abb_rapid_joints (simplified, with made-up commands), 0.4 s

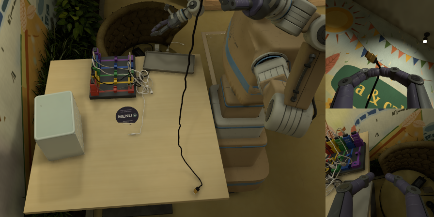R joints 49 65 -70 144 -30 -73 -144, 419 -274 101, 83 5 -55, -11 -96 -24, 22, tips 0 -20 146, 0 19 147. L joints 152 56 -52 96 -74 -44 -124, 327 443 856, 80 21 57, -16 -84 52, 0, tips 0 6 131, 0 -6 132. Torso joints 400. Base. Camera 429 899 1124, -3 -57 -82, -100 4 1
T_ROB_R: MoveAbsJ [48.8,65.3,-69.6,143.5,-29.8,-73.3,-144.2], v10, fine, tool0;
T_ROB_R: g_MoveTo 22.4;
T_ROB_R: Set_thumb [0.0,-19.7,146.4];
T_ROB_R: Set_index [0.0,19.4,146.8];
T_ROB_L: MoveAbsJ [151.9,56.1,-52.4,96.0,-74.3,-44.1,-123.8], v10, fine, tool0;
T_ROB_L: g_MoveTo 0.0;
T_ROB_L: Set_thumb [0.0,6.3,131.2];
T_ROB_L: Set_index [0.0,-6.3,131.5];
Set_torso [400.5];
Set_base [0.0,0.0,0.0];

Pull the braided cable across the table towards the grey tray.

T_ROB_R: MoveAbsJ [50.5,65.9,-72.4,143.6,-26.5,-73.3,-146.2], v30, fine, tool0;
T_ROB_R: g_MoveTo 22.5;
T_ROB_R: Set_thumb [0.0,-20.3,146.4];
T_ROB_R: Set_index [0.0,19.8,146.5];
T_ROB_L: MoveAbsJ [154.8,58.6,-60.5,100.2,-83.1,-34.4,-115.2], v200, fine, tool0;
T_ROB_L: g_MoveTo 0.5;
T_ROB_L: Set_thumb [0.0,-17.6,109.1];
T_ROB_L: Set_index [0.0,27.6,97.4];
